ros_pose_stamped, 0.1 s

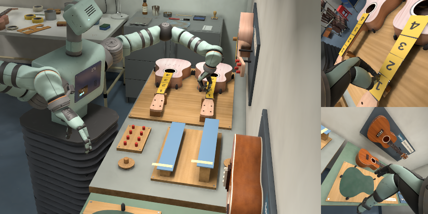R 381 -434 287, 0 0 -100, 97 -25 0, 81, tips 13 -10 103, 18 89 104, 3 90 105. L 492 461 90, 41 2 -91, 91 5 41, 0, tips 15 -40 100, 14 -45 103, 5 -37 56. Base. Camera 1005 -1164 934, -38 79 -49, 90 44 2
right_pose: {position: {x: 0.3809, y: -0.4338, z: 0.2868}, orientation: {x: 0.792, y: 0.610, z: 0.002, w: 0.001}}
right_gripper: {position: 0.0806}
right_thumb: {thumb_x: 0.0126, thumb_y: -0.0103, thumb_z: 0.1033}
right_index: {index_x: 0.0178, index_y: 0.0890, index_z: 0.1043}
right_middle: {middle_x: 0.0034, middle_y: 0.0896, middle_z: 0.1053}
left_pose: {position: {x: 0.4918, y: 0.4607, z: 0.0903}, orientation: {x: 0.674, y: 0.708, z: 0.150, w: 0.144}}
left_gripper: {position: 0.0000}
left_thumb: {thumb_x: 0.0150, thumb_y: -0.0403, thumb_z: 0.0996}
left_index: {index_x: 0.0142, index_y: -0.0450, index_z: 0.1026}
left_middle: {middle_x: 0.0054, middle_y: -0.0366, middle_z: 0.0562}
base: {forward: 0.0000, left: 0.0000, turn_left: 0.000}

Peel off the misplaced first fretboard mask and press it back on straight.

right_pose: {position: {x: 0.3813, y: -0.4336, z: 0.2868}, orientation: {x: 0.792, y: 0.610, z: 0.002, w: 0.001}}
left_pose: {position: {x: 0.4943, y: 0.4620, z: 0.0886}, orientation: {x: 0.629, y: 0.754, z: 0.145, w: 0.122}}
left_thumb: {thumb_x: 0.0140, thumb_y: -0.0413, thumb_z: 0.0996}
left_index: {index_x: 0.0153, index_y: -0.0390, index_z: 0.1006}
left_middle: {middle_x: 0.0053, middle_y: -0.0366, middle_z: 0.0545}
base: {forward: 0.0001, left: 0.0000, turn_left: 0.000}
